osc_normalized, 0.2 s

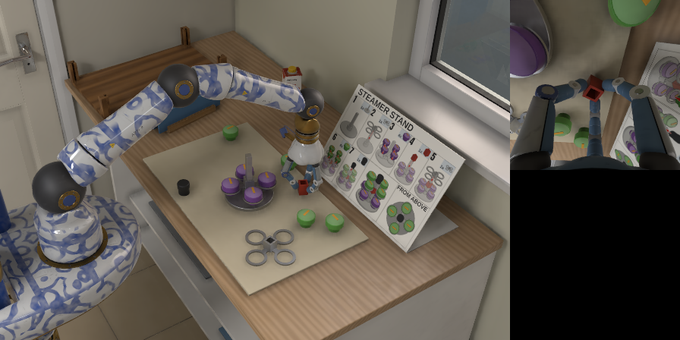R 656 -105 39, 0 0 -100, 89 -46 0, 27, tips 0 -22 146, 18 11 146, -19 11 146. Camera -224 -1160 1192, 44 64 -63, 82 -57 0

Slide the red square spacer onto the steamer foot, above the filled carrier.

[0.000, 0.000, 0.000, 0.000, 0.000, 0.000, 0.88, 0.000, 0.079, -0.046, -0.094, -0.054, -0.064, 0.094, -0.054, -0.064]
